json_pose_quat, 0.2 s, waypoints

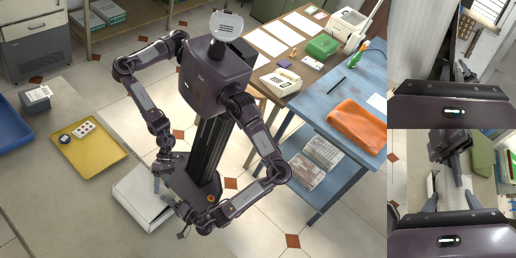R 424 248 118, 39 60 -70, 82 12 57, 67. L 438 285 112, 35 -93 -8, 33 4 94, 8. Base. Camera 930 785 1364, -50 -45 -74, -79 58 18
{"right": {"position": [0.424, 0.248, 0.118], "rotation": [0.016, -0.536, -0.750, -0.389], "gripper": 0.067}, "left": {"position": [0.438, 0.285, 0.112], "rotation": [0.679, 0.691, 0.248, 0.007], "gripper": 0.008}, "base": [0.000, 0.000, 0.000]}

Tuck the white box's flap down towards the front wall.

{"right": {"position": [0.424, 0.246, 0.118], "rotation": [0.024, -0.546, -0.749, -0.375], "gripper": 0.066}, "left": {"position": [0.436, 0.284, 0.111], "rotation": [0.680, 0.689, 0.249, 0.001], "gripper": 0.000}}
